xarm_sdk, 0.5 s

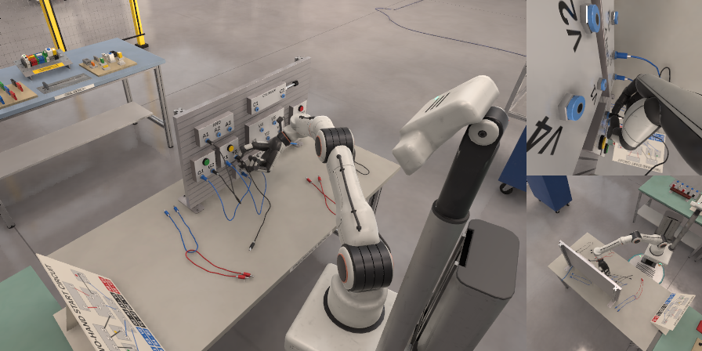R 696 -352 184, 70 71 5, -7 14 -99, 0, tips 22 52 154, 26 78 157, 9 64 89, -14 61 79, -31 59 72. Base. Camera -31 654 1093, 40 -67 -63, -85 -52 1
arm.set_servo_cartesian([696.5, -352.1, 184.4, -87.2, 8.4, -44.1])
arm.set_gripper_position(0)
arm.move_thumb(21.6, 52.4, 154.2)
arm.move_index(25.8, 78.3, 157.5)
arm.move_middle(9.2, 64.4, 89.4)
arm.move_ring(-14.0, 60.8, 79.3)
arm.move_little(-31.1, 59.0, 72.1)
base.move(0.0, 0.0, 0.0)

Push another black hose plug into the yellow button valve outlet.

arm.set_servo_cartesian([693.6, -350.9, 184.9, -87.0, 8.3, -44.1])
arm.move_thumb(27.2, 70.5, 145.0)
arm.move_index(29.6, 59.8, 146.4)
arm.move_middle(9.1, 63.8, 88.9)
arm.move_ring(-14.9, 60.8, 79.4)
arm.move_little(-30.4, 58.9, 72.7)
base.move(0.5, -0.1, 0.0)
